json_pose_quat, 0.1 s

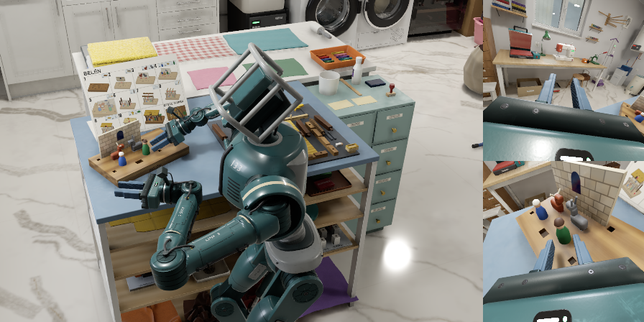R 358 -523 69, 87 8 -49, 9 -100 0, 36. L 455 13 258, 97 -26 0, -26 -97 -1, 30. Base. Camera 319 1364 1225, -13 -82 -55, -99 16 0
{"right": {"position": [0.358, -0.523, 0.069], "rotation": [0.024, -0.862, -0.040, -0.506], "gripper": 0.036}, "left": {"position": [0.455, 0.013, 0.258], "rotation": [0.088, 0.699, -0.096, 0.703], "gripper": 0.030}, "base": [0.000, 0.000, 0.000]}

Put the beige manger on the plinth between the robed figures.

{"right": {"position": [0.358, -0.523, 0.073]}}
